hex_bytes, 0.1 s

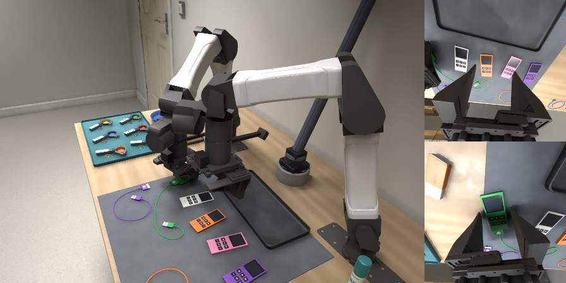R -58 547 742, 0 100 0, 74 0 -67, 60. L 60 448 557, 0 100 -1, 46 -1 -89, 75. Camera 561, 1 51 86, 100 -2 0

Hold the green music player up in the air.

800800800800800800333800800800800800800000
